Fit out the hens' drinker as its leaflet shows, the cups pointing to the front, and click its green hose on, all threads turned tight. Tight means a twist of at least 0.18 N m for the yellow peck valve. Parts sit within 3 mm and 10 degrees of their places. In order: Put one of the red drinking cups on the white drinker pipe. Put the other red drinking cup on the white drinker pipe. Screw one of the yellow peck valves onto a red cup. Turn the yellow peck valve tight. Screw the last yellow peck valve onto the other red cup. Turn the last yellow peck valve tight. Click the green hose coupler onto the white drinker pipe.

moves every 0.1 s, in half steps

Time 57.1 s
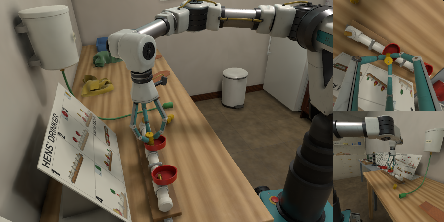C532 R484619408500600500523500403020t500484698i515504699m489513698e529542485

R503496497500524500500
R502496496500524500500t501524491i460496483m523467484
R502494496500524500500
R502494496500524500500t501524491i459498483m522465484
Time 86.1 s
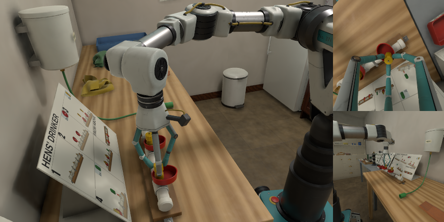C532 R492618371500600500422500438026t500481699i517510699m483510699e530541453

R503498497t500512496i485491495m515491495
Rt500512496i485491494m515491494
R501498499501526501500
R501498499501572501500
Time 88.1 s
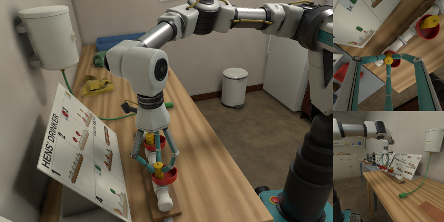C532 R492618371500600500592500540022t500483699i515509699m485509699e531536451

R501498499500654500500
R501498499500654500500e504488496
R501498499500654500500
R501498499501654501500
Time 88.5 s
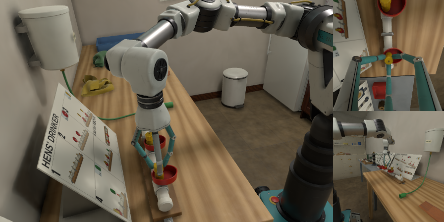C532 R492618371500600500590500457022t500483699i515509699m486509699e531534451

R503498497501656501500t500511496i482491493m516488493
R503498497500656500500
R501498499499654501500t500506498i491495497m508494497
R501498499499654501500t500501500i500501500m500501500
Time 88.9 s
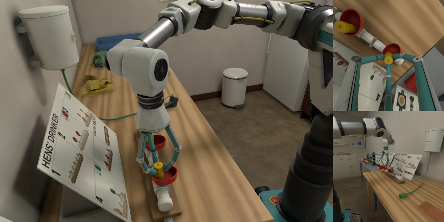C532 R492618371500600500525500403023t500482699i516509699m485509699e532531451

R501498499500602500500t500499500i501501500m499501500
R503498497500512500500i501501500m498501500
R503498497500426500500t500498500i501501500m498501500
R503498497500374500500t500498500i502501500m497501500
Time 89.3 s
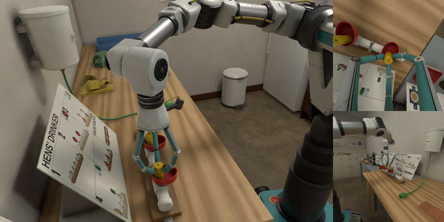C532 R492618371500600500519500402028t500480699i518510699m483511699e532531451

R503498500500354500500t500497500i502501500m497501500
R503498500501348501500t500498500i502501500m498501500e496514498
R503498500501346501500m498501500
R501498499501346501500t500499500
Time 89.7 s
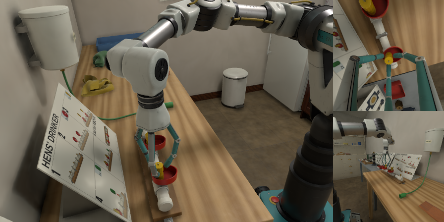C532 R492618371500600500586500449033t500478699i520511700m480512699e531533451

R503498497500346500500
R501498499500346500500t500499501
R501498499501346499500
R501498499501346501500
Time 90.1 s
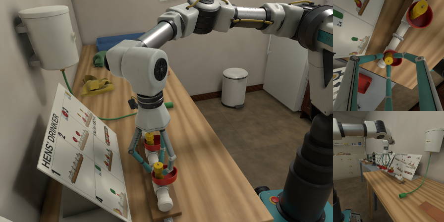C532 R492618371500600500595500533034t500476700i520512700m480512699e531535452

R503498497501346501500
R504498499500346500500
R503498500500346500500
R501498499500346500500
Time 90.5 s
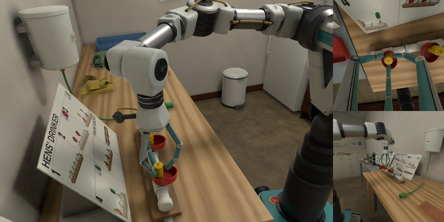C532 R492618371500600500537500593034t500476700i520512700m480512699e531537452

R501498499500346500500e500508500
R503498497500346500500
R504498499500346500500
R503498497500346500500
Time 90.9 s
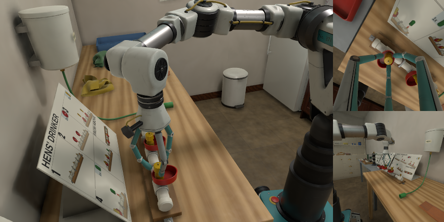C532 R492618371500600500453500588034t500476700i520512700m480512699e530538452

R503500500500346500500
R501498499500346500500
R501498499500346500500
R503498497500346500500
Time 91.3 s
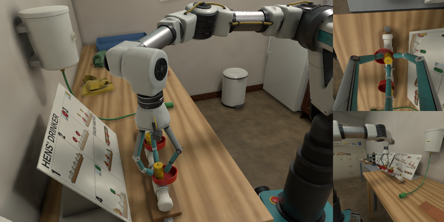C532 R492618371500600500402500522034t500476700i520512700m480512699e530540452

R503498497500346500500t500506500i496498500m503497501
R503498500501346501500
R503498500501372501500t500506500i496498500m504497500
R501498499500418500500t500502499m502499499
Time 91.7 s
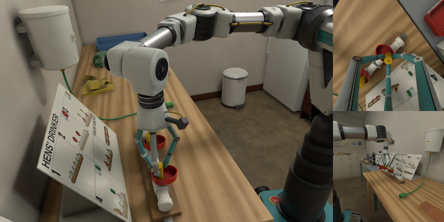C532 R492618371500600500416500446025t500482700i517510700m483509700e530542453

Rt500506497i493496497m507496497
R500498497500486500500t500511496i487492495m513493495
Rt500515495i484490493m516491494
Ri485490494
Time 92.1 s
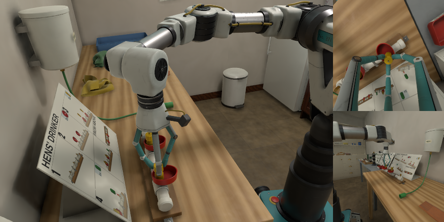C532 R492618371500600500422500437022t500482699i515509699m485508699e530542453

R501498499m515492495
R501498499500508500500
R501498499500548500500t500514496
R501498499500594500500e502492496
R503498497500630500500
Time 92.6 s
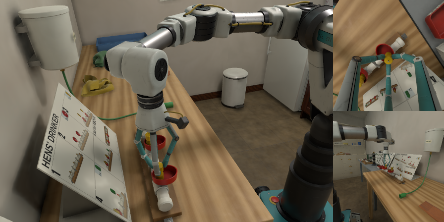C532 R492618371500600500411500455022t500483699i515508699m486508699e530542453

R503498497500646500500
R503498497500652500500
R503498497500652500500
R503498497501654501500
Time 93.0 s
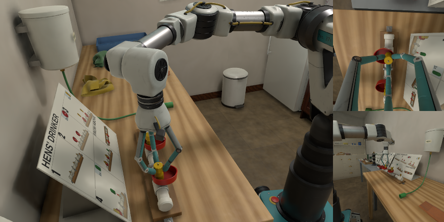C532 R492618371500600500406500535022t500483699i515509699m485508699e530540452

R501498499501654501500
R501498499500654500500
R501498499499654501500i485490494m514490494
R501498499499654501500
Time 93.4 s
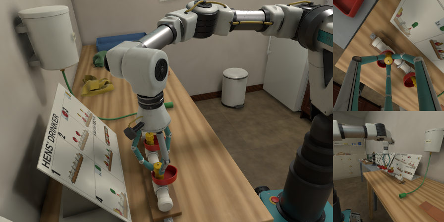C532 R492618371500600500466500594022t500483699i515509699m485509699e530539452

R501498499500654500500
R501498499500654500500e502490493
R501498499500654500500
R501498499501654501500
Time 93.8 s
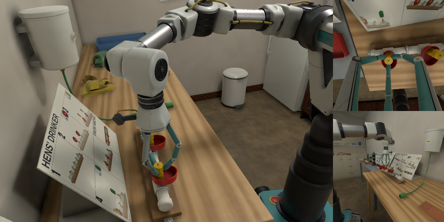C532 R492618371500600500549500587022t500483699i515509699m485508699e531537452

R501498499501654501500
R501498499500654500500
R501498499500654500500
R501498499500654500500
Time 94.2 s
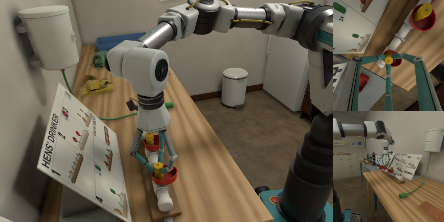C532 R492618371500600500598500520022t500483699i515509699m485508699e531535452

R501498499500654500500e503486489
R501498499500654500500
R501498499500652500500
R501498499500652500500
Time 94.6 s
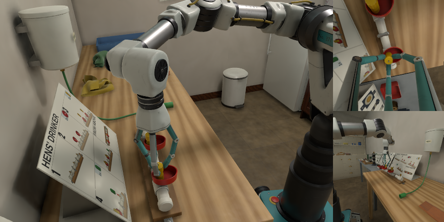C532 R492618371500600500579500439022t500483699i516509699m486509699e532533451

R501498499500654500500t500510497i488492496m510492496
R503498500500654500500t500503499i496497499m503497499
R503498500500638500500t500499500i500501500m499500500
R503498500500558500500t500499500i501501500m499501500
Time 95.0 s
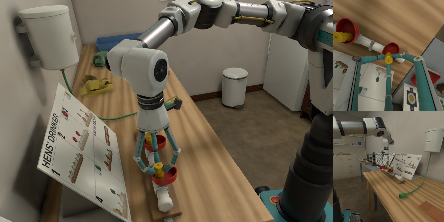C532 R492618371500600500507500400024t500482699i517509699m485509699e532530450

R503498497500466500500t500498500i501501500m498501500
R503498497500396500500t500498500i501501500m498501500
R503498497500362500500t500497500i502501500m498501500
R501498499500352500500m498501500
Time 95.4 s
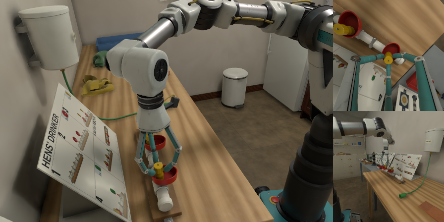C532 R492618371500600500540500408029t500479699i519510699m482511699e532532451

R501498499500348500500t500498500i501501500m498501500
R501498499501346501500i501501500m498501500
R503498500501346501500t500499500
R503498500501346501500
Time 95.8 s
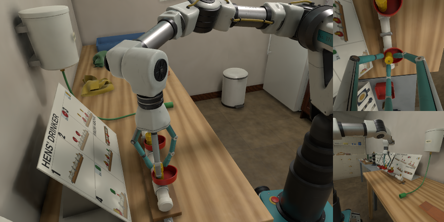C532 R492618371500600500595500470033t500477699i520511699m480512699e531534451

R501498499500346500500t500499500e499510499
R501498499500346500500
R503498497500346500500
R503498497500346500500
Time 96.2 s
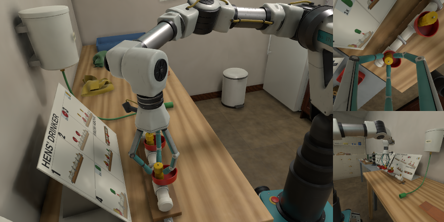C532 R492618371500600500585500553034t500476699i520511699m480512699e531536452

R504498499500348500500
R503500500500348500500
R503498497500346500500
R501498499500346500500
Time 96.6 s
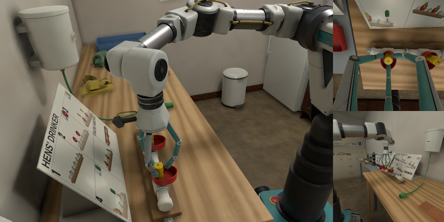C532 R492618371500600500516500599034t500476699i520511699m480512699e530538452

R503498497500346500500
R503498500500346500500
R503498500500346500500
R501498499500346500500
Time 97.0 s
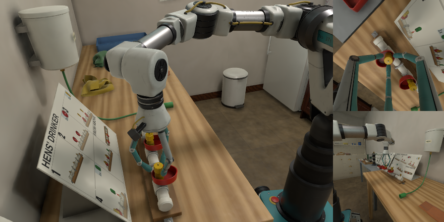C532 R492618371500600500435500576034t500476699i520511699m480512699e530540452

R503498497500346500500
R503498497500346500500
R503498497500346500500t500502500i498499500m501499500
R501500499500348500500t500504500i496498500m503498500e501504499
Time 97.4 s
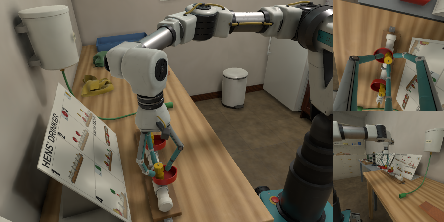C532 R492618371500600500400500500034t500477699i520511699m480512699e530541452

R501498499500356500500
R501498499500394500500t500504500i496498500m503498500
Rt500504500i497498500m503498500
Rt500499500i500499500m499500500
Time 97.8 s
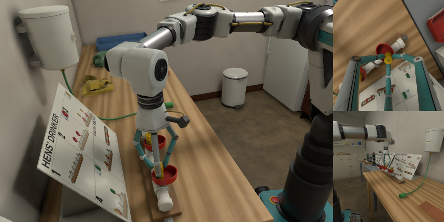C532 R492618371500600500420500440025t500481699i516510700m484509699e530541452

Rt500504499i494496498m504498499
Rt500508497i489493496m510495497
Rt500506498i492496497m507497498
R503498500501524501500t500507498i490494497m508496498
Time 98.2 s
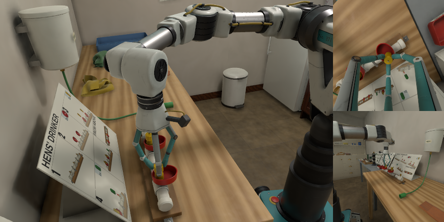C532 R492618371500600500422500438023t500481699i515509699m485509699e530541452

R503498497501570501500t500508498i489493496m509494497
R501498499500614500500
R503498497500640500500i488494496
R501498499499650501500
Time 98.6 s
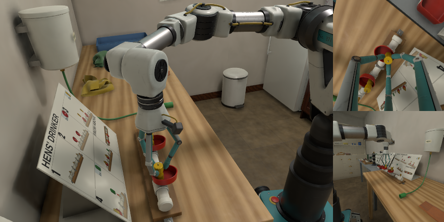C532 R492618371500600500402500483023t500482699i515508699m485509699e530541452

R503498497500652500500
R503498497500654500500t500510497i487493495m511493496
R503498497500654500500t500511497i485492495m513492495
R503498497501654501500t500512496i484491494m515491494
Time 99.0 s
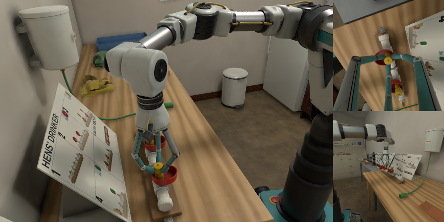C532 R492619371500600500422500563022t500482699i515508699m485509699e530540452

R503498497501654501500
R501498499500654500500m515490494e503486497
R501498499499654501500
R501498499499654501500
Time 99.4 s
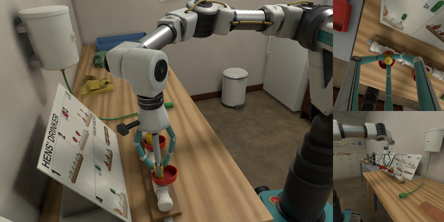C532 R492619371500600500497500600022t500482698i515509699m485509699e530538452

R501498499500654500500
R501498499500654500500
R501498499500654500500
R501498499501654501500
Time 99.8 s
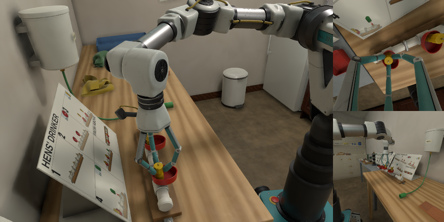C532 R492619371500600500574500567022t500483698i515509699m485509699e531536452

R501498499500654500500
R500498497500656500500
R501498499500656500500i483492494m514489494
R501498499500654500500
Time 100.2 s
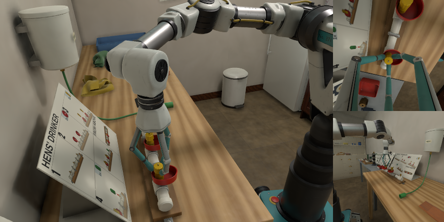C532 R492619371500600500599500487022t500483698i515509699m486509699e531535451

R501498499501654501500
R501498499500654500500
R501498499500654500500
R501498499500654500500t500505498i491495497m508495497
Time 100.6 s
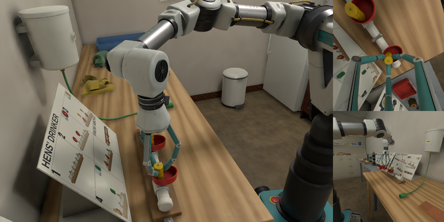C532 R492619371500600500555500417022t500483698i515509699m485509699e532533451

R501498499500654500500t500501500i500500501m500500501e505486490
Rt500499500i501501500m499501500
R501498499500512500500t500499500i501501500m498500500
R503498497500426500500t500498500i501501499m498500499
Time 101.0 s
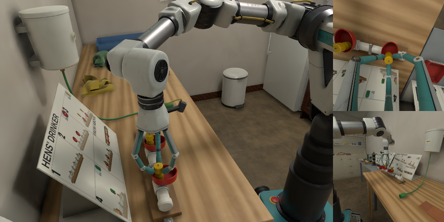C532 R492619371500600500498500400026t500481699i517510700m484510699e532530450

R501498499500376500500t500497500i501501500m498501500
R501498499500356500500i501501500m498501500
R503498500501350501500i502501500m498501500
R503498500501348501500i502501500
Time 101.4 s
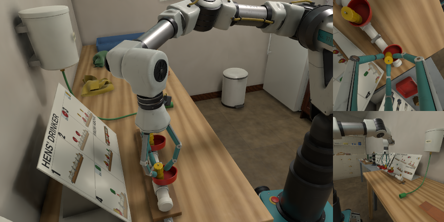C532 R492619371500600500565500424031t500478699i518511700m482511699e531533451

R504498499500348500500t500499501i502501500m498501501
R501498499500348500500
R501498499500348500500
R501498499501348501500t500499500
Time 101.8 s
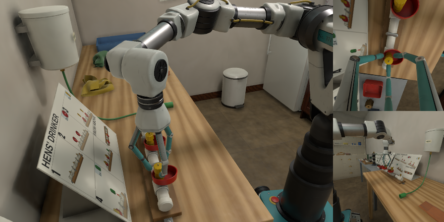C532 R492619371500600500600500499034t500477700i520512700m480512700e531535452

R503498497501348501500
R503500497501348501500e499510496
R503498497500348500500
R501498499500348500500
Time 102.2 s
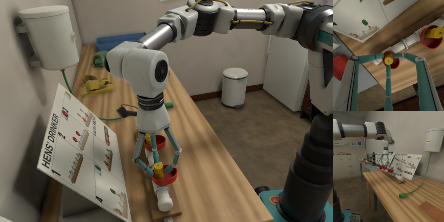C532 R492619371500600500567500575035t500476699i520512700m480512700e531537452

R503498500500348500500
R503498500500348500500
R503498497500348500500
R503498497500348500500
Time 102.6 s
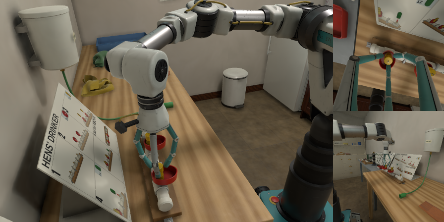C532 R492619371500600500488500599035t500476699i520512700m480512700e530539452

R503498497500348500500
R503498497500348500500
R501498499501348501500
R503498500501348501500t500505500i496497500m505497500
